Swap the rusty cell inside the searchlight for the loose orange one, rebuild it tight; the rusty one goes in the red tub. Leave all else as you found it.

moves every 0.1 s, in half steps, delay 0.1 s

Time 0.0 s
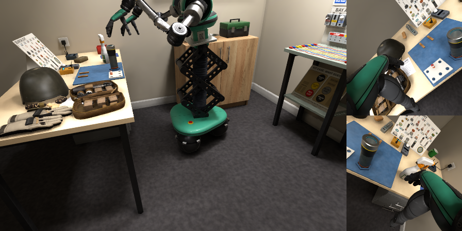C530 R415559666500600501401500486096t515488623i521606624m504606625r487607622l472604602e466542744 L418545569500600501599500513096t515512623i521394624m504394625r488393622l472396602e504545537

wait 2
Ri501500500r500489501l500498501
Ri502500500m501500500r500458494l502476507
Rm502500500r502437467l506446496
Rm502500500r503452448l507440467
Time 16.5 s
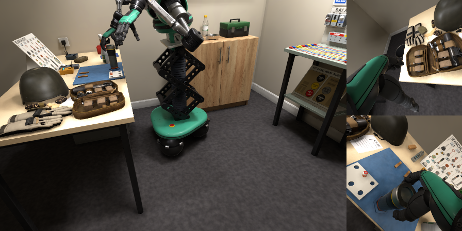C530 R386575618501600499406500467067t515506625i524588626m507588626r490540566l479539559e401496705 L443545508500600500568500573096t515512623i521394624m504394625r488393622l472396602e524552530

R501500498501616498500
R502500501501618498500e502510395
R502500501503618497500
R503500500503618497500t500501500m500498500e509522414
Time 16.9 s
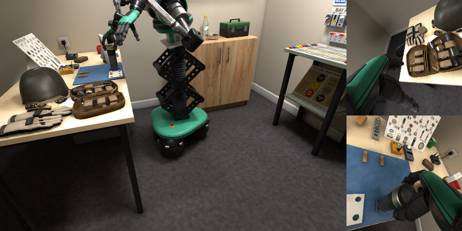C530 R385574618500600499411500545067t515506625i524588626m507588626r490540566l479539559e400498685 L443545507500600500568500573096t515512623i521394624m504394625r488393622l472396602e524552530

R503502500503616497500t500504500i500497500m500495500
R503500500501614498500e510528440
R503504500501580498500t500504500i500497500m500495500
R503508500t500504500i500496500m500495500
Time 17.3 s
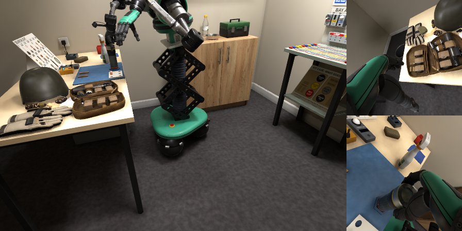C530 R386574618499600499469500595060t515509625i524585626m507583626r490540566l479539559e402503674 L443545507500600500568500573096t515512623i521394624m504394625r488393622l472396602e524552530

R502510501t500504500m500498500
Rt500499500i500496500m500500499
R500502500500496500500i500496500
R500502500500492500500i500495500
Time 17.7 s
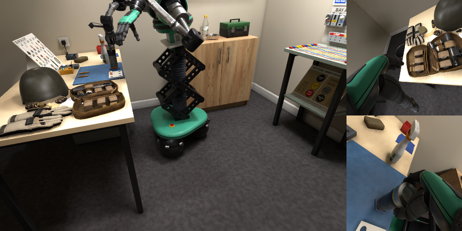C530 R386576618500600500476500597056t515510625i524581626m507582625r490540566l479539559e402504673 L444545507500600500568500573096t515512623i521394624m504394625r488393622l472396602e524552530

R500500500500462500500t500506500i499498500m500497500
R498500499500420500500t500513499i499495499m499494499r500500498l500500498e496468531
R498500499500392500500t501518498i499492499m499491499r500500497
R500500500500384500500t500517498i499491499l501500497e494460564
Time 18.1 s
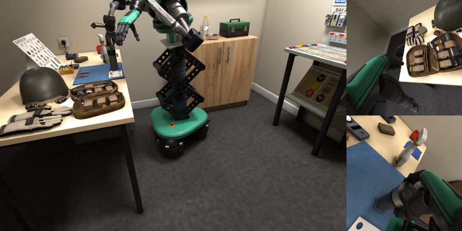C530 R386576618500600500443500582053t516512625i524580626m506581625r490540564l479539558e401500678 L443545507500600500569500573096t515512623i521394624m504394625r488393622l472396602e524552530

R500500500500384500500t500518498i499490499m500491499r500500497
R500500500499386502500r500500497l501501498e497466585
R500500500499386502500r500500497l500501498
R500500500500386500500t500518497r500500497l500500498e505484600
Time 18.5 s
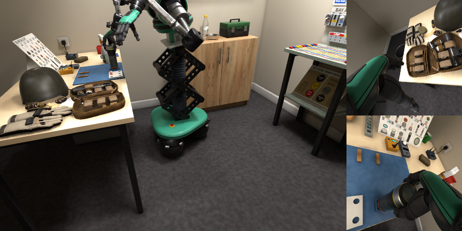C530 R386576618500600500401500516052t516512625i523580626m506580625r490540561l479540555e401493695 L443545508500600500569500573096t515512623i521394624m504394625r488393622l472396602e524552530

R500500500500386500500l500500498
R501498498500386500500r500501497l500501498e514496593
R502498501499394502500
R502500501498404499500e516490554
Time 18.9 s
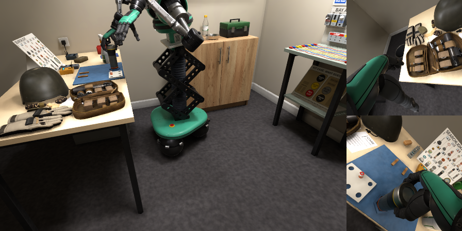C530 R386576618500600501419500441052t515512624i523580626m506580625r490541558l479541552e403493713 L443545508500600500569500573096t515512623i521394624m504394625r488393622l472396602e524552530

R502498501498412499500t499518498r499501499l500501499
R500498500498424499500
R498498499497434500500e498522514
R497498500500438500500e491556522
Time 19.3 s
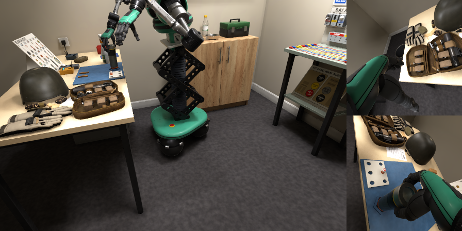C530 R386576618500600501465500406052t515512624i524580626m506580625r490542557l478542551e405492717 L443545507500600500568500573096t515512623i521394624m504394625r488393622l472396602e524552530

R497498500500434500500
R499498502500426500500
R500498500500420500500
R500500500500410500500e482558466
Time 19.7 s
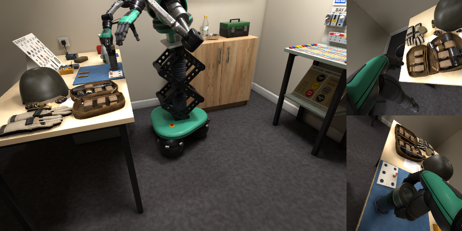C530 R386576618500600500512500401052t514512624i524579626m506580625r490542556l478542551e402507719 L443545507500600500568500573096t515512623i521394624m504394625r488393622l472396602e524552530

R500500500500396500500
R500500500500386500500e480536416
R500500500500384500500
R500500500502384501500e490512387
